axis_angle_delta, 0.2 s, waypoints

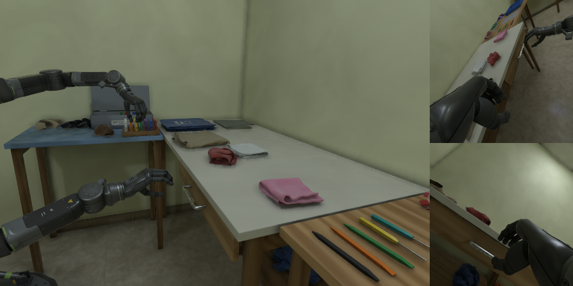R 650 -174 768, 85 8 -53, 53 5 85, 37, tips 15 21 124, 21 73 125, 4 73 125, -12 73 121, -28 76 109. L 602 267 928, 5 -7 -100, -64 77 -9, 25, tips 15 -27 124, 21 -67 125, 4 -67 125, -12 -67 122, -28 -69 109. Base. Camera 499 -939 1139, 39 88 -26, 92 -39 4

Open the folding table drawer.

right position: 1.2 -0.2 -0.6; rotation: 0.00 -0.77 -0.63 3.2; thumb: 0.0 0.0 0.0; ring: 0.0 0.0 0.0; little: 0.0 0.0 0.0
left position: 0.0 0.0 0.0; gripper: 2.5; thumb: 0.0 0.0 0.0; middle: 0.0 0.0 0.0; ring: 0.0 0.0 0.0; little: 0.0 0.0 0.0
base: 0.0 0.0 0.0
